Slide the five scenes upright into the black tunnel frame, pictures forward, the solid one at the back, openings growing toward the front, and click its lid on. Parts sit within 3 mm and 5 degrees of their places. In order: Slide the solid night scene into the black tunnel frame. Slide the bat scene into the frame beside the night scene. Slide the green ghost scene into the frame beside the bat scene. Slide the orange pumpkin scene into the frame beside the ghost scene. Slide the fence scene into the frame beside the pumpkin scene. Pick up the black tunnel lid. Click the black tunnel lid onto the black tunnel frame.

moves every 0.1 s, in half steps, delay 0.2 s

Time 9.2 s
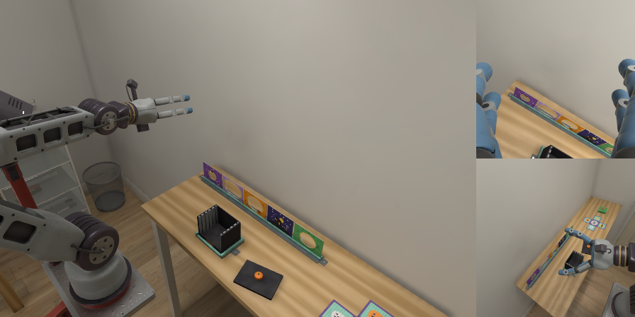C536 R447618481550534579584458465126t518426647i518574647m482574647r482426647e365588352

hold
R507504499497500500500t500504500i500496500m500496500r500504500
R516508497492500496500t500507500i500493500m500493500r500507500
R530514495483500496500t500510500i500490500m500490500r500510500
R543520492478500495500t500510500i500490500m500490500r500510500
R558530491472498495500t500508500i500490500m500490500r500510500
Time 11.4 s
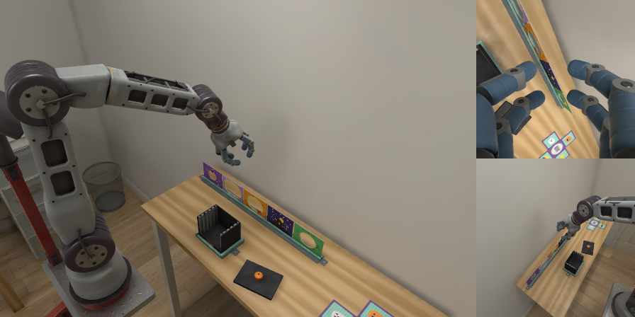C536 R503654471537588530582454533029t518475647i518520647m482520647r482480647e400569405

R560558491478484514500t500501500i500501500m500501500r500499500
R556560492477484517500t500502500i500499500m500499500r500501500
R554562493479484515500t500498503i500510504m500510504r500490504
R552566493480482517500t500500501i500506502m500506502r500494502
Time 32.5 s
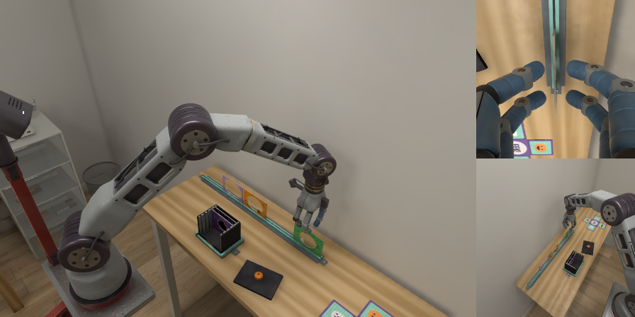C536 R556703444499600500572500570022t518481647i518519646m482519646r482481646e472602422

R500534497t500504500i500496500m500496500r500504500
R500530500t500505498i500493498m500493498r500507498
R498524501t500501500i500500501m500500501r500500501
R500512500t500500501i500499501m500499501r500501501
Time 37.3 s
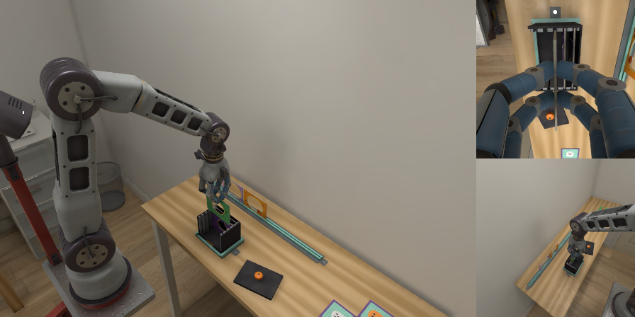C536 R481683456499600500572500570000t518494646i518506646m482506646r482493646e413571414

R500518500
R500524500
R500534500
R500548500
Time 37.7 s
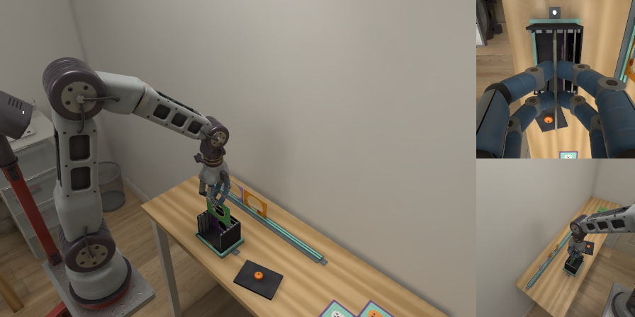C536 R481687456500600501571499571000t518494646i518506646m482506646r482493646e414571414

R500558500
R499560498
R500554500
R500540500
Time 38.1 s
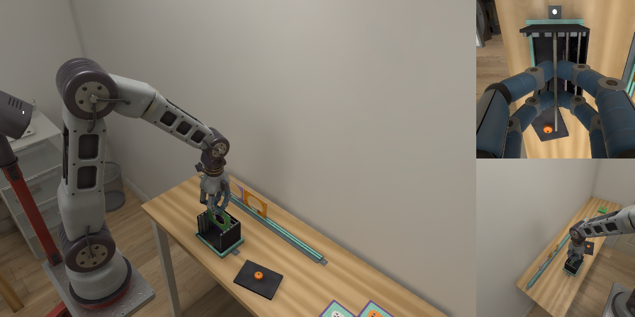C536 R481697456500600501571500571000t518494646i518506646m482506646r482493646e420572417

R500526500
R500512500
R500504500
hold
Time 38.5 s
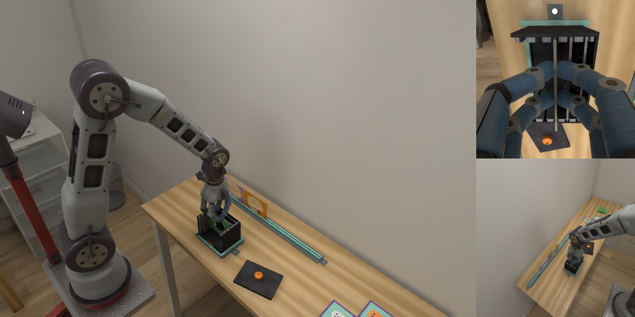C536 R481705456500600501571500571000t518494646i518506646m482506646r482493646e425574421

hold
Rt500515492i500480489m500480489r500521489
Rt500505498i500493497m500493497r500507497
Rt500499500i500501500m500501500r500499500
hold
Rt500499500
Ri500500499m500500499r500500499
Rt500497499i500502499m500502499r500498499
Rt500495500i500505500m500506500r500495500
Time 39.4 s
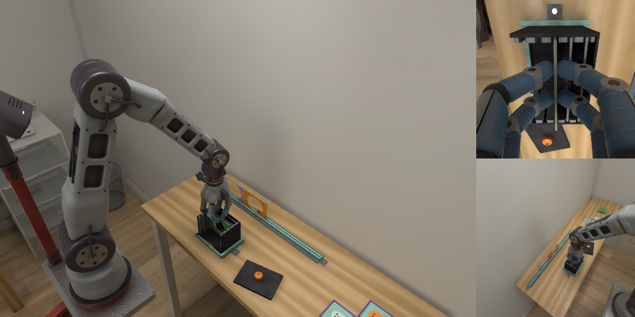C536 R481705456500600501571499571001t518491646i518509646m482508647r482491646e425574421

Rt500495500i500505501r500494501
Rr500497501
hold
hold
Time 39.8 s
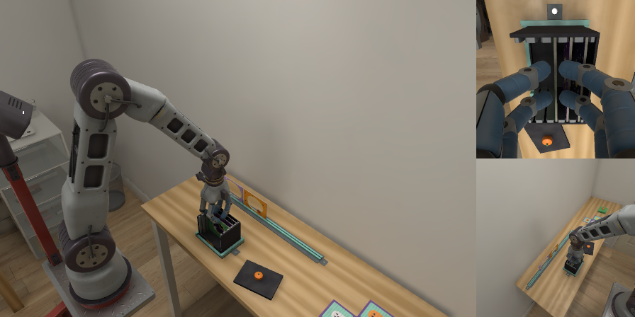C536 R481705456500600501571499571009t518487646i518512646m482513646r482487646e425574421

R504482505t500498500i500503500m500502500r500498500
R512464511t500495500i500505500m500505500r500495500
R532454528
R550460547498500501500
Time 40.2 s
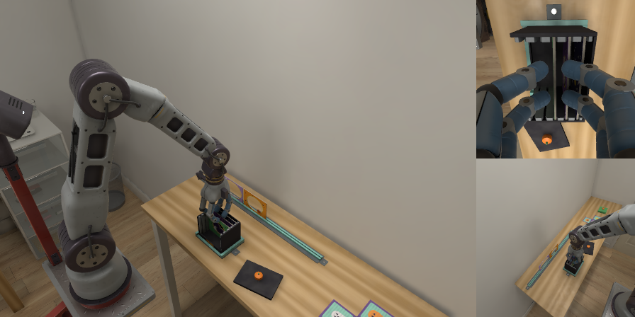C536 R482702457500600501571499571014t518485646i518515647m482515646r482485646e425574421

R568474565
R579490575500502500500
R586504580
R584512578
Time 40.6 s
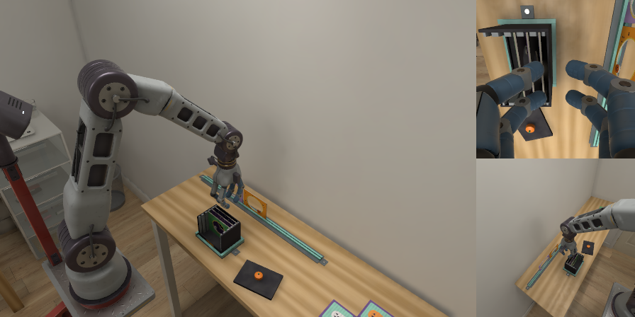C536 R493695467500600500571500571022t518481646i518519647m482519647r482481646e428576424

R574522569
R561528556
R542528540500502500500
R526524525
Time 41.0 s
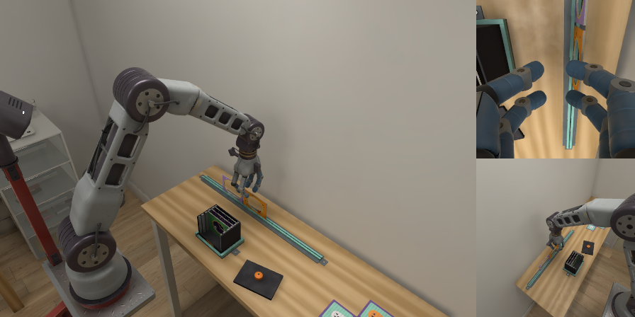C536 R509698482499600500571500570022t518481646i518519647m482519647r482481646e442584435

R513512512
hold
R500500500
hold
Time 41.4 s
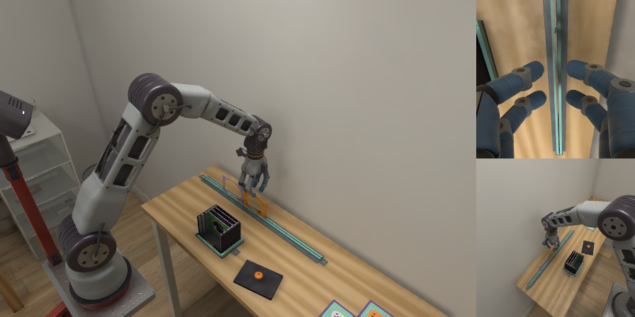C536 R514702487499600500572501569022t518481646i518519647m482519647r482481646e449590440

R500502500
R500514500
R500526500500498500500t500501500i500498500m500498500r500501500
R500532500t500504500i500496500m500496500r500504500
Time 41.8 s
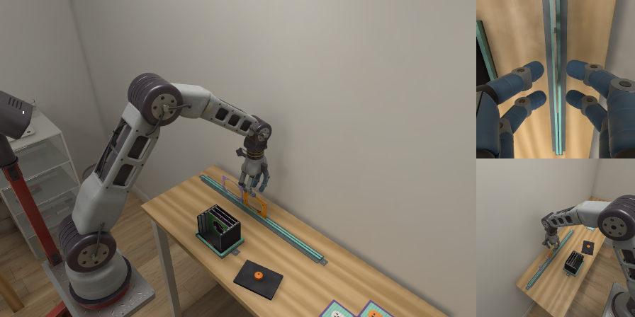C536 R514703487499600500572500569022t518481646i518519647m482519647r482481646e449590440

R500530500t500505499i500492498m500493498r500507498
R500522500t500500501i500499500m500499500r500501500
R499514498t500499500i500499500m500499500r500500501
R500506500t500506498i500491497m500491497r500508497
